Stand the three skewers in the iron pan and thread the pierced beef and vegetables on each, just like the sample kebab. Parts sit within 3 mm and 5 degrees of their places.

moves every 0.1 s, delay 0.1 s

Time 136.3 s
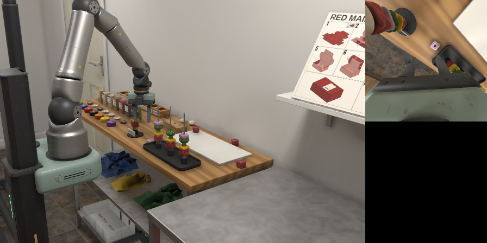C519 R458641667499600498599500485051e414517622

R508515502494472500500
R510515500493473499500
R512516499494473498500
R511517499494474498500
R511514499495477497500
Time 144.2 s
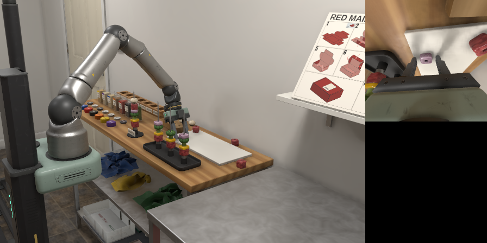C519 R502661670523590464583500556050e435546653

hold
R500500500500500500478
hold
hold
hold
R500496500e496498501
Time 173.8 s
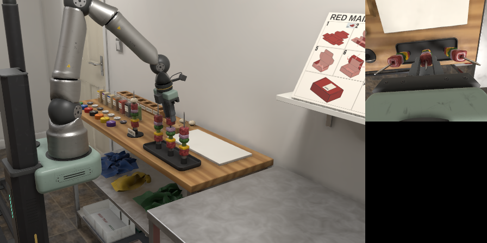C519 R491627627518598511556500417029e411511605

R500505500
hold
hold
R500500500500500500527
hold
hold
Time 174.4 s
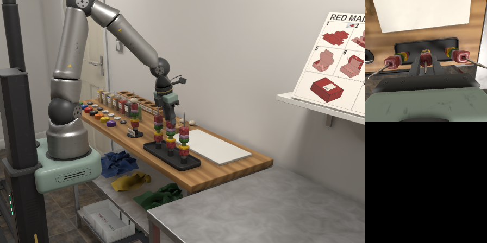C519 R491629627518598511556500417029e413512608

hold
R501499501
R506497504500499501500
R511496508499498502500
R514497519497497504500
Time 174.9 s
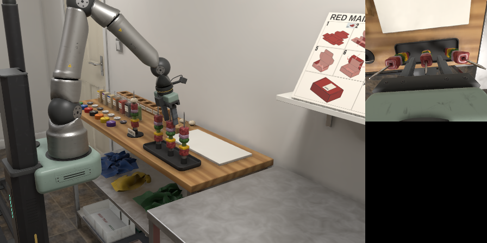C519 R492628628517598512556500417056e414512608

R513499530496496505500
R504506542496497506500
R494513549495498506500
R486519552495499506500e502520541
R481522552496500506500e499521540
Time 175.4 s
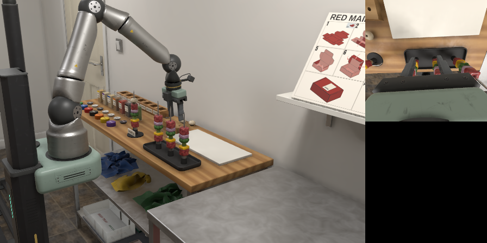C519 R495630646507600505561500420056e420519625

R480522551496500505500
R480522550496501505500
R480523551496502506500
R481522551496502506500
R481522551496501506500e501532534
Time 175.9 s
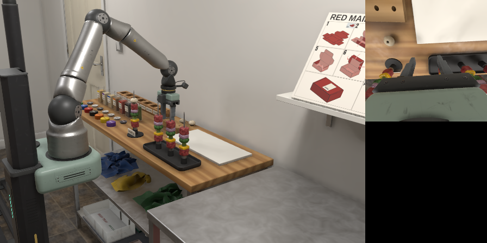C519 R485642675496600496560500420056e420532646

R481521549496501506500e501534532
R483519542496501506500e502531526
R486515534497501505500
R491510523499501503500
R495506513
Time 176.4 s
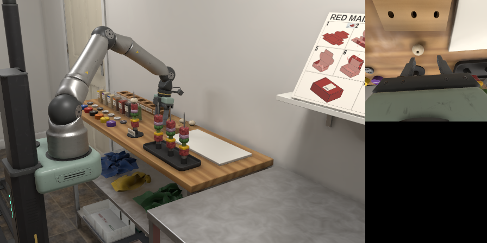C519 R476653699484598488558499418056e421549662

R498502506500500501500
hold
hold
R500500500
hold
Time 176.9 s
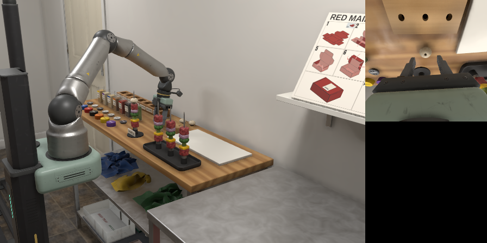C519 R474654703483598488558500418056e422552663

hold
hold
R500507500
R500515500
R499520500
R499519500
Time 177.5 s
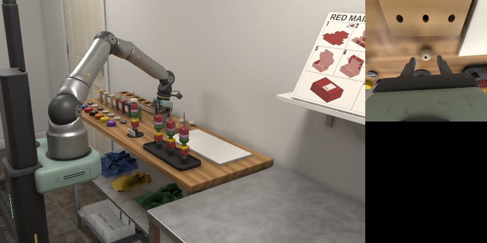C519 R474659703483598488558500418056e422554664

R500514500
R501509500
hold
R500501500
hold
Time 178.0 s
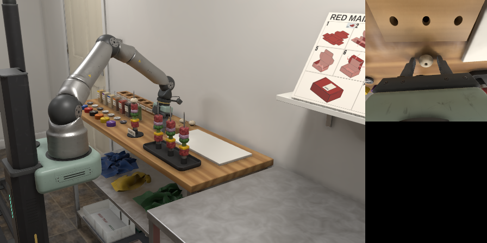C519 R474664703483598488558500418056e423557666

hold
R500500500500501499474
hold
R500500500500500500500
hold
R500499500
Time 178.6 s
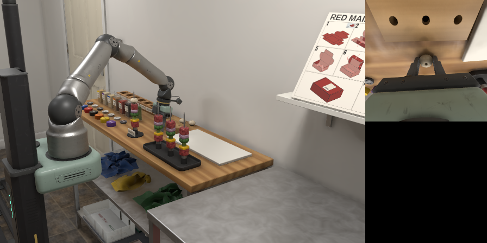C519 R474664703483598488557500418034e423557666

R500493500
R500485498
R500474490
R500464481
R501458472e490469480
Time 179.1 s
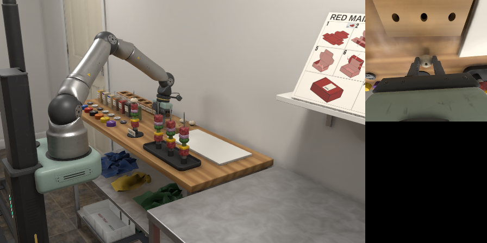C519 R474658702483598488557500418033e422552663

R501458465499500501500
R500458463
R501458462499501501500
R501457463499501501500
R500457464
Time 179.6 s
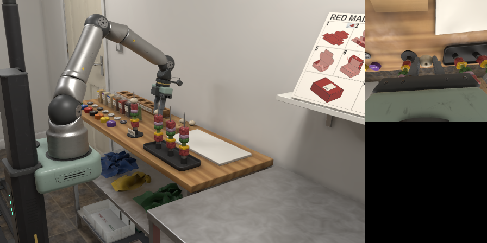C519 R474635683482598488556500417033e417534649

R500458463499500501500
R500459462e491478468
R502463460
R502468459
R505478461500500499500
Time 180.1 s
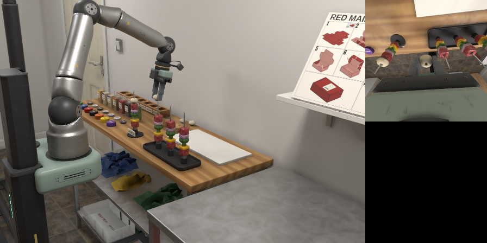C519 R474612662481597487556500417033e412520630

R505490467
R504497477500500499500
R503500487
R502501494
hold
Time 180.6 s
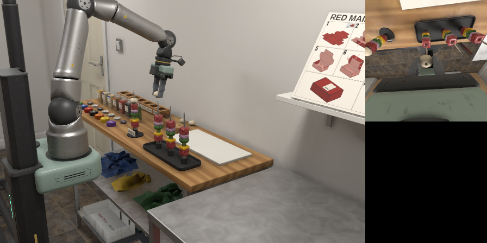C519 R476606647483598488556500417033e410515618

hold
hold
R499505500500499500500
R499509500
R500511501
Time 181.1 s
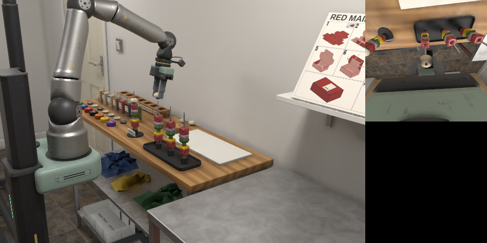C519 R476608646483598488557500418033e411515618

R500512501
R500514500
R500516500
R500520500
R500523500
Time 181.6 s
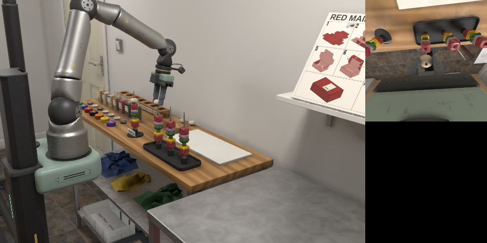C519 R476616646483598488557500418033e412516621

R500520500e503506512
R500515500e502505510
R500510500e502503506
R500507500e502501504
Re501501502
